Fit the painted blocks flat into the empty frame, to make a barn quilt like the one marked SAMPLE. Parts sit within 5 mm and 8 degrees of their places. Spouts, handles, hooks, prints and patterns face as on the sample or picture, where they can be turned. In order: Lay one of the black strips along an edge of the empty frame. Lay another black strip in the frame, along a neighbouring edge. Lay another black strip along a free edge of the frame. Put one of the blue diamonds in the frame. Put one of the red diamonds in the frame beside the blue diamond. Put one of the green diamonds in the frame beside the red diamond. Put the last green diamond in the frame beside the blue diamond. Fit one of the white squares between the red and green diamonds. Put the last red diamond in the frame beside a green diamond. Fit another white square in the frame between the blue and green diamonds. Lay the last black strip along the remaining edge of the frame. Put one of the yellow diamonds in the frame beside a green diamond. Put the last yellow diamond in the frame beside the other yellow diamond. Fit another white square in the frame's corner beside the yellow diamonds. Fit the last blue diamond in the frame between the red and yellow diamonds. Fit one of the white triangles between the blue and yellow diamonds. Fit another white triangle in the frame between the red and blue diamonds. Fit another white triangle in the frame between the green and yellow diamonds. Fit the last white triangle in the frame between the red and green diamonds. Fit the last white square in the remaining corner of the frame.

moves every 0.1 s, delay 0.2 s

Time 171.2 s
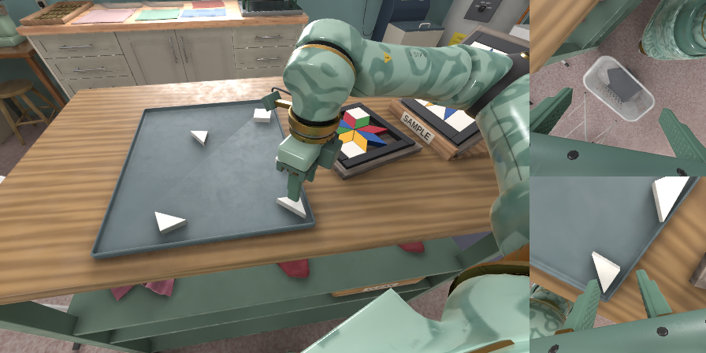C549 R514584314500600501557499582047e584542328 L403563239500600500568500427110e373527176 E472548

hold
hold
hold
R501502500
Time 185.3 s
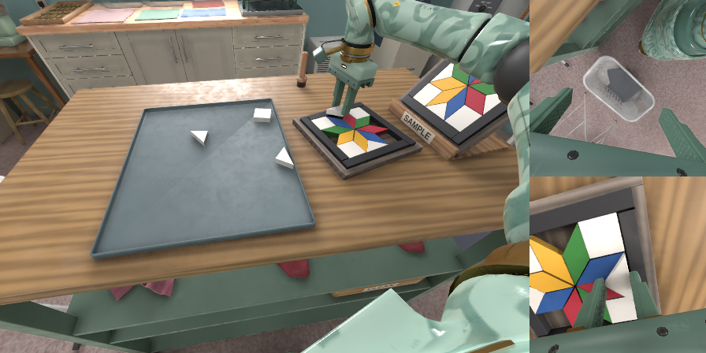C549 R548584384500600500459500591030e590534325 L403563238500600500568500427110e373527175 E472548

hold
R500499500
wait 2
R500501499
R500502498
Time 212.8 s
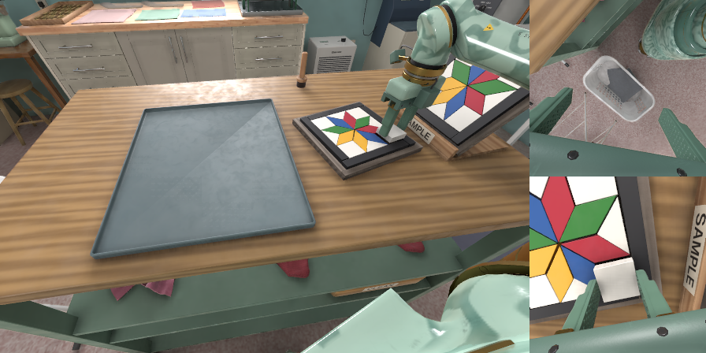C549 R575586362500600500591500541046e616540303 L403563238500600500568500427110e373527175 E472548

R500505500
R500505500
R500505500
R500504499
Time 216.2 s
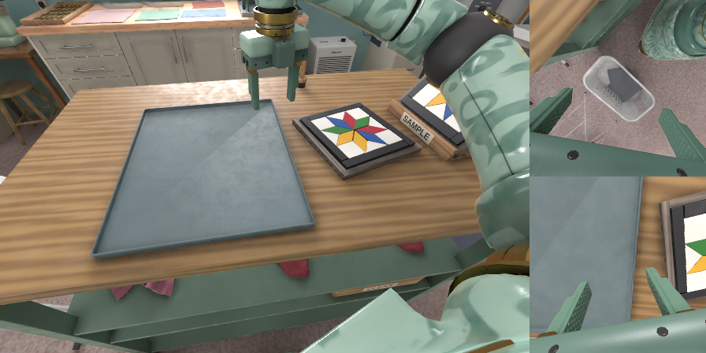C549 R500563356500600500591500541070e565531333 L403563239500600500568500427110e373527176 E472548

R489499499
hold
hold
hold
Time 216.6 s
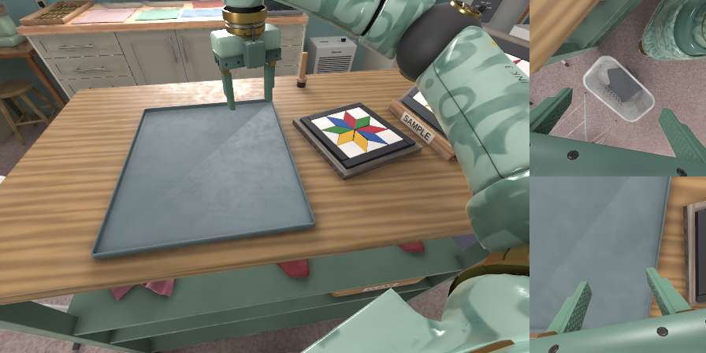C549 R490563355500600500591500541070e556529334 L403563239500600500568500427110e373527175 E472548

hold
hold
R501500500
hold
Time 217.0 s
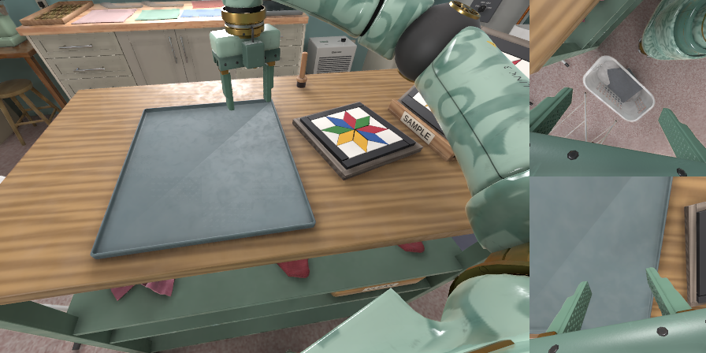C549 R489563355500600500591500541070e556529334 L403563239500600500568500427110e373527175 E472548

hold
hold
hold
hold
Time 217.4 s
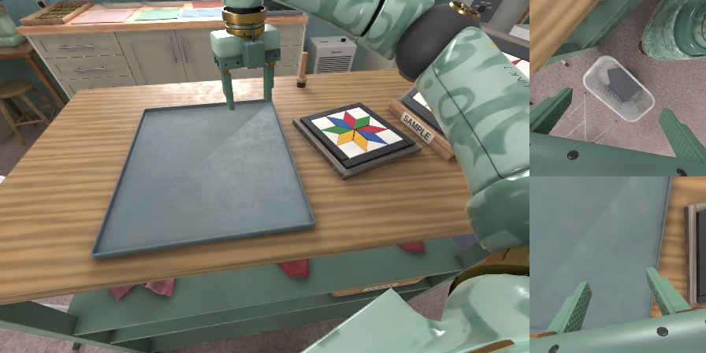C549 R490563355500600500591500541070e556529334 L403563239500600500568500427110e373527175 E472548

done
